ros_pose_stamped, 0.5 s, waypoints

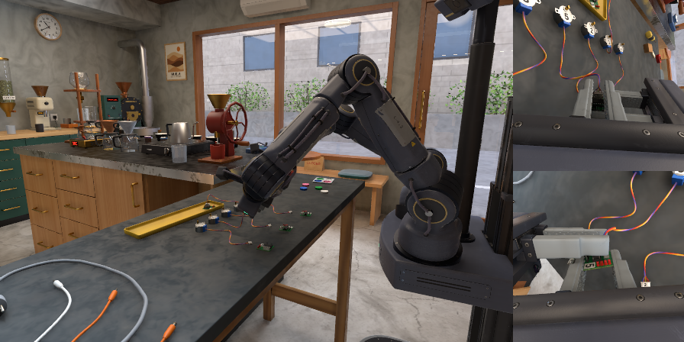R 476 291 78, 19 63 -75, 54 -71 -45, 31. L 499 299 89, 47 -72 -51, -19 -64 74, 14. Camera 148 1040 349, 40 -89 -21, -91 -41 0
right_pose: {position: {x: 0.4765, y: 0.2906, z: 0.0775}, orientation: {x: -0.906, y: -0.238, z: -0.185, w: 0.298}}
right_gripper: {position: 0.0309}
left_pose: {position: {x: 0.4992, y: 0.2991, z: 0.0886}, orientation: {x: 0.869, y: 0.018, z: 0.260, w: 0.421}}
left_gripper: {position: 0.0137}

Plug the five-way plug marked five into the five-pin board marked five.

right_pose: {position: {x: 0.4789, y: 0.2914, z: 0.0796}, orientation: {x: -0.904, y: -0.238, z: -0.189, w: 0.299}}
right_gripper: {position: 0.0211}
left_pose: {position: {x: 0.5050, y: 0.3004, z: 0.0931}, orientation: {x: 0.870, y: 0.017, z: 0.255, w: 0.422}}
left_gripper: {position: 0.0081}
